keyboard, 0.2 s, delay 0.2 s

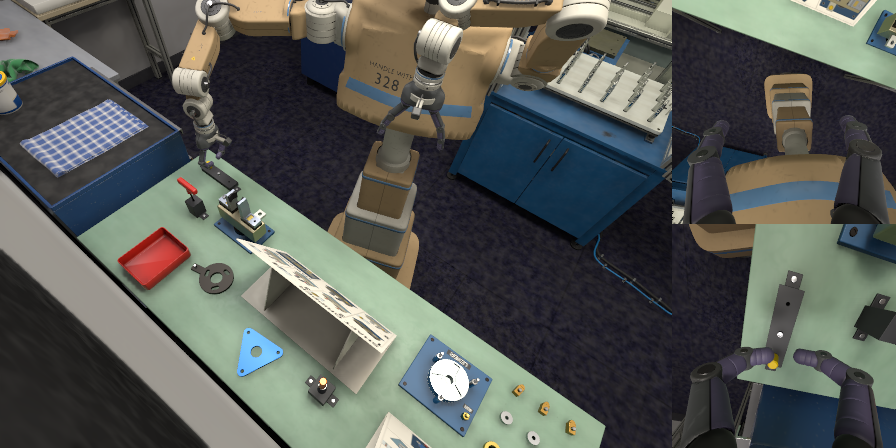R -357 915 877, -1 100 1, -44 0 -90, 20, tips 0 -19 131, 0 18 131. L 218 588 674, 0 100 0, -95 0 31, 126, tips 0 75 146, 0 -74 147. Base. Camera 1004, 5 82 57, 100 -6 0

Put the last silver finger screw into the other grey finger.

R> f7 w1 e1 x1
